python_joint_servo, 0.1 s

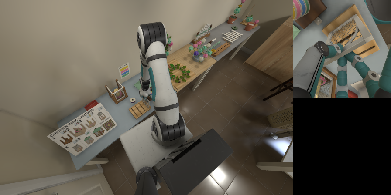R joints 17 46 122 1 11 -114, 445 -113 179, 0 0 -100, -11 99 0, 4, tips 0 -10 146, 108 -35 133, 6 8 147, -6 8 147, -107 -35 134. Torso joints 897. Base. Camera 0 150 1067, 43 -27 -86, -53 -85 0
arm.servo_j([0.289, 0.808, 2.136, 0.011, 0.196, -1.982])
arm.gripper.move(0.004)
arm.move_thumb(0.000, -0.010, 0.146)
arm.move_index(0.108, -0.035, 0.133)
arm.move_middle(0.006, 0.008, 0.147)
arm.move_ring(-0.006, 0.008, 0.147)
arm.move_little(-0.107, -0.035, 0.134)
torso.move(0.897)
base.move(0.000, 0.000, 0.000)

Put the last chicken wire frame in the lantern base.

arm.servo_j([0.289, 0.753, 2.159, 0.009, 0.229, -1.980])
arm.gripper.move(0.005)
arm.move_thumb(0.000, 0.010, 0.132)
arm.move_index(0.102, -0.033, 0.138)
arm.move_middle(-0.005, -0.008, 0.134)
arm.move_ring(0.007, -0.009, 0.133)
arm.move_little(-0.101, -0.033, 0.139)
